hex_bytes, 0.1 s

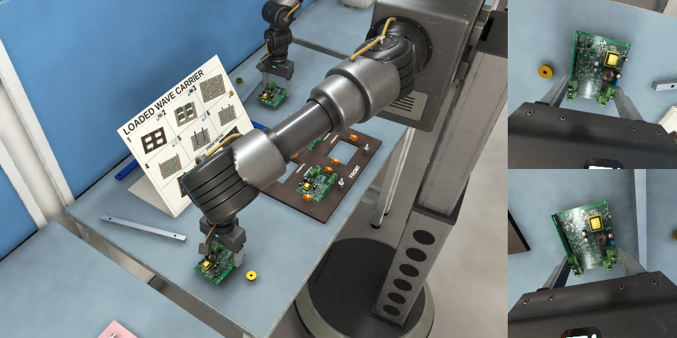R 72 1011 1361, 0 100 0, -86 0 51, 79. L -86 1011 659, 0 100 0, -80 0 60, 79. Base. Camera 1049, -1 73 69, 100 1 0

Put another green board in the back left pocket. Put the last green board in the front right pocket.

8187CF6F68008008005E77BB8116EE8008008005E8800800800
